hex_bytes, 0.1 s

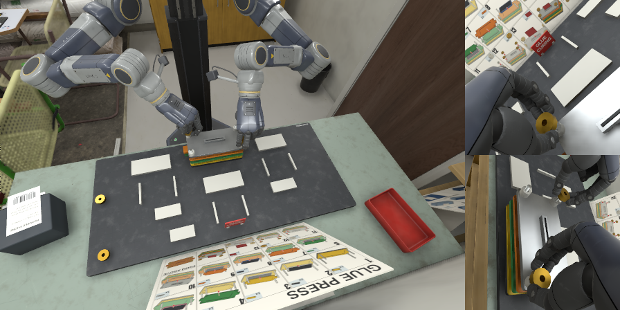R -115 541 437, 0 100 0, 96 0 -27, 17, tips 16 30 124, 24 60 125, 7 65 125, -10 43 56, -22 42 51. L 55 534 398, 0 100 -1, -4 1 100, 19, tips 16 -28 124, 24 -61 126, 6 -63 125, -10 -43 55, -22 -42 51. Base. Camera 654, 4 84 54, 100 -5 0

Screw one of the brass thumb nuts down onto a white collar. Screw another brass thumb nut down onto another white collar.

800800800800800800F90800800800800800800800800800800800800800800800800800800800800800F6D7F28028018008008008017F1800800800800800800800800800800
